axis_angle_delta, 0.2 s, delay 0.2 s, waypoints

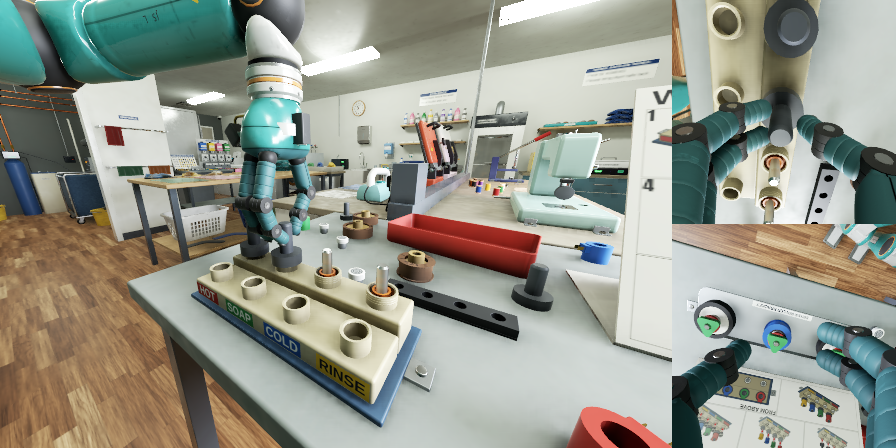R 360 -292 242, 1 0 -100, -52 86 0, 49, tips 0 -34 146, 12 33 147, -12 33 147. L 314 318 97, 0 0 -100, 96 28 0, 19, tips 0 18 146, 12 -17 146, -12 -17 147. Base. Camera 172 68 183, 66 70 -28, 73 -68 0

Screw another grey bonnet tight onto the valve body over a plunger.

right position: 0.0 0.0 0.0; rotation: 0.79 -0.39 -0.47 0.5; gripper: 4.9; thumb: 0.0 -0.1 0.0; index: 0.0 0.0 0.0; middle: 0.0 0.0 0.0
left position: 0.0 0.0 0.0; rotation: -0.01 0.00 1.00 49.3; gripper: 1.8; thumb: 0.0 0.0 0.0; middle: 0.0 0.0 0.0
base: 0.0 0.0 0.0
